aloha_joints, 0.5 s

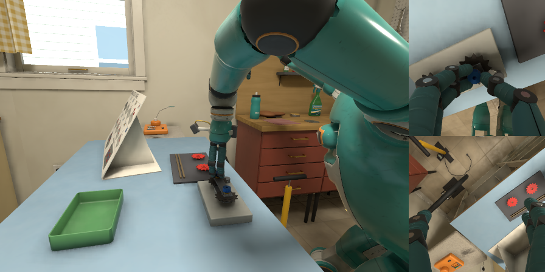R joints 135 64 -67 87 116 -115 -29, 478 -166 342, 0 0 -100, 0 100 0, 126, tips 0 -75 146, 12 74 147, -12 74 147. L joints 128 80 -103 122 -78 72 -17, 433 221 75, 1 -1 -100, 16 -99 1, 8, tips 0 12 145, 12 -14 147, -12 -13 146. Torso joints 401. Base. Camera 253 725 318, 40 -88 -26, -91 -42 3
[2.236, 1.401, -1.805, 2.136, -1.359, 1.250, -0.294, 0.07, 0.000, 0.012, 0.145, 0.012, -0.014, 0.147, -0.012, -0.013, 0.146, 2.354, 1.112, -1.174, 1.511, 2.016, -2.001, -0.510, 1.00, 0.000, -0.075, 0.146, 0.012, 0.074, 0.147, -0.012, 0.074, 0.147, 0.401, 0.000, 0.000, 0.000]

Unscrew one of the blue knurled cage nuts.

[2.285, 1.400, -1.865, 2.128, -1.349, 1.226, 0.882, 0.00, 0.000, 0.000, 0.140, 0.012, -0.005, 0.143, -0.012, -0.005, 0.143, 2.355, 1.111, -1.174, 1.511, 2.016, -2.002, -0.510, 1.00, 0.000, -0.075, 0.146, 0.012, 0.074, 0.147, -0.012, 0.074, 0.147, 0.401, 0.000, 0.000, 0.000]
